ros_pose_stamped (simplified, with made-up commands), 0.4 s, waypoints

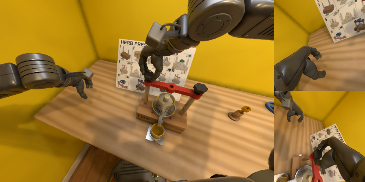R 376 -78 263, -1 0 -100, 86 51 -1, 29, tips 14 25 124, 24 70 125, 7 69 125, -10 41 57, -22 41 52. L 419 201 143, 0 0 -100, -100 0 0, 52, tips 15 -13 125, 24 -80 126, 7 -80 125, -10 -40 66, -22 -40 60. Base. Head -5 45. Camera 104 -7 489, 65 -6 -76, -8 -100 1
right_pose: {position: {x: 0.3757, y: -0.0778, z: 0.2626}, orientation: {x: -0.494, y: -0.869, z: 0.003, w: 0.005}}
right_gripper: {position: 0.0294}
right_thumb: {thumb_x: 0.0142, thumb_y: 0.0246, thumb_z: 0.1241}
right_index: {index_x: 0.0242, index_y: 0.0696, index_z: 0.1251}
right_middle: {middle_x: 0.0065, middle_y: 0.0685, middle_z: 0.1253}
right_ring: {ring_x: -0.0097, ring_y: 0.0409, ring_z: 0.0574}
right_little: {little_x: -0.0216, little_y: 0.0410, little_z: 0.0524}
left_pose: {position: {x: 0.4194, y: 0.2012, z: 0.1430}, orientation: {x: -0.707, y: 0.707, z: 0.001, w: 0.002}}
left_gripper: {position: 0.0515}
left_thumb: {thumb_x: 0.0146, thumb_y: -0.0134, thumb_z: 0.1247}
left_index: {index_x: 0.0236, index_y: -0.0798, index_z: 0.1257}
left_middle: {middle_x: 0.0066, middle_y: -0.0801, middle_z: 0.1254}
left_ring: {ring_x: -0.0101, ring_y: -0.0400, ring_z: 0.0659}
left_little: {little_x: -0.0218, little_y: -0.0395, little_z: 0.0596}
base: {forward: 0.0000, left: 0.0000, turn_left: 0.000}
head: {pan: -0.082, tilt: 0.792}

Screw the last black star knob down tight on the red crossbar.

right_pose: {position: {x: 0.3753, y: -0.0762, z: 0.2626}, orientation: {x: -0.813, y: -0.582, z: 0.005, w: 0.001}}
right_gripper: {position: 0.0150}
right_thumb: {thumb_x: 0.0184, thumb_y: 0.0476, thumb_z: 0.1172}
right_index: {index_x: 0.0219, index_y: 0.0583, index_z: 0.1224}
right_middle: {middle_x: 0.0061, middle_y: 0.0571, middle_z: 0.1213}
right_ring: {ring_x: -0.0105, ring_y: 0.0415, ring_z: 0.0569}
right_little: {little_x: -0.0215, little_y: 0.0416, little_z: 0.0511}
left_pose: {position: {x: 0.4189, y: 0.2019, z: 0.1433}, orientation: {x: -0.707, y: 0.707, z: 0.000, w: 0.002}}
left_thumb: {thumb_x: 0.0147, thumb_y: -0.0135, thumb_z: 0.1247}
left_index: {index_x: 0.0236, index_y: -0.0799, index_z: 0.1257}
left_ring: {ring_x: -0.0102, ring_y: -0.0399, ring_z: 0.0659}
left_little: {little_x: -0.0219, little_y: -0.0397, little_z: 0.0591}
base: {forward: 0.0000, left: 0.0001, turn_left: 0.000}
head: {pan: -0.084, tilt: 0.792}
